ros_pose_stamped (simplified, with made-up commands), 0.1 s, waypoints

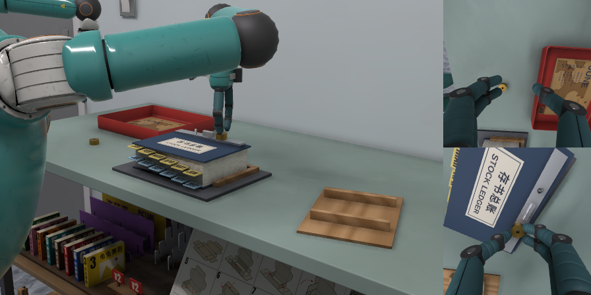R 535 -179 109, 0 0 -100, 84 54 0, 17, tips 0 -18 145, 12 17 147, -12 17 147. L 516 287 122, -1 1 -100, 100 2 -1, 50, tips 0 34 145, 12 -33 147, -12 -33 146. Base. Camera -376 -979 406, 72 63 -28, 66 -75 1
right_pose: {position: {x: 0.5348, y: -0.1790, z: 0.1093}, orientation: {x: 0.482, y: 0.876, z: 0.000, w: 0.000}}
right_gripper: {position: 0.0174}
right_thumb: {thumb_x: 0.0000, thumb_y: -0.0177, thumb_z: 0.1454}
right_index: {index_x: 0.0115, index_y: 0.0170, index_z: 0.1466}
right_middle: {middle_x: -0.0115, middle_y: 0.0166, middle_z: 0.1466}
left_pose: {position: {x: 0.5155, y: 0.2874, z: 0.1217}, orientation: {x: -0.698, y: -0.716, z: -0.001, w: 0.006}}
left_gripper: {position: 0.0502}
left_thumb: {thumb_x: 0.0000, thumb_y: 0.0344, thumb_z: 0.1452}
left_index: {index_x: 0.0115, index_y: -0.0328, index_z: 0.1465}
left_middle: {middle_x: -0.0115, middle_y: -0.0330, middle_z: 0.1463}
base: {forward: 0.0000, left: 0.0000, turn_left: 0.000}

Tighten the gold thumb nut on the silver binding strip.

right_pose: {position: {x: 0.5354, y: -0.1797, z: 0.1105}, orientation: {x: 0.390, y: 0.921, z: -0.003, w: 0.001}}
right_gripper: {position: 0.0167}
right_thumb: {thumb_x: 0.0000, thumb_y: -0.0175, thumb_z: 0.1455}
right_index: {index_x: 0.0115, index_y: 0.0171, index_z: 0.1465}
right_middle: {middle_x: -0.0115, middle_y: 0.0157, middle_z: 0.1457}
left_pose: {position: {x: 0.5151, y: 0.2871, z: 0.1218}, orientation: {x: -0.699, y: -0.715, z: 0.002, w: 0.004}}
left_gripper: {position: 0.0506}
left_thumb: {thumb_x: 0.0000, thumb_y: 0.0345, thumb_z: 0.1452}
left_index: {index_x: 0.0115, index_y: -0.0333, index_z: 0.1466}
left_middle: {middle_x: -0.0115, middle_y: -0.0333, middle_z: 0.1463}
base: {forward: 0.0000, left: 0.0000, turn_left: 0.001}
